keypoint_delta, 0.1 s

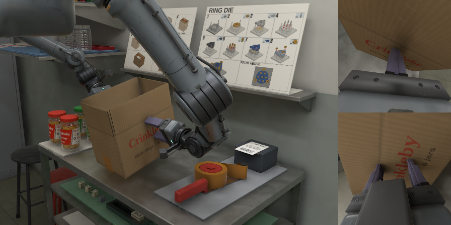R -49 346 1073, -70 1 71, 40 84 38, 62. L -199 333 1224, 64 61 -46, -58 0 -82, 0. Base. Camera 525, 0 26 97, 100 -1 0

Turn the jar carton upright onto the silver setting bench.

R498513501510495509491499491 L500513499501499498501499498 B500500500
